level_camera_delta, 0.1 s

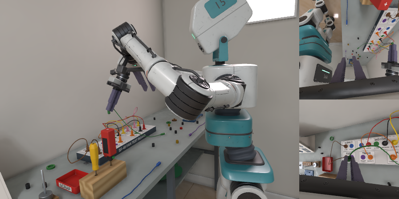R -229 223 1085, -42 89 -17, 61 42 68, 11. L -7 89 818, 25 71 66, -93 0 36, 24. Base. Camera 1324, -1 17 99, 100 6 0

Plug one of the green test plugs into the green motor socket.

R496510555527484514489 L500500500 B500500500
